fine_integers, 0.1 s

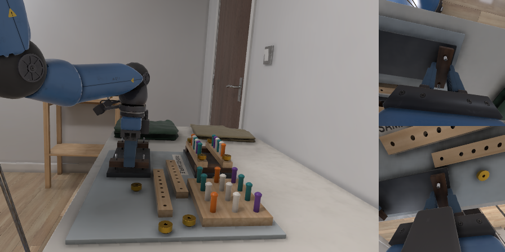R 402 69 831, -2 1 -100, -28 -96 0, 29. L 458 262 830, 0 0 -100, 27 96 0, 29. Base. Camera 232 -641 1067, 43 89 -18, 90 -42 7
40163,6929,83087,-31052,4501,349,2882,45760,26218,82984,-4332,-31095,-16,2883,0,0,0

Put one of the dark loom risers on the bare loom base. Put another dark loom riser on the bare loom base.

40181,6933,82559,-31049,4495,375,0,45773,26223,82453,-4334,-31105,-19,0,-6,-1,-1
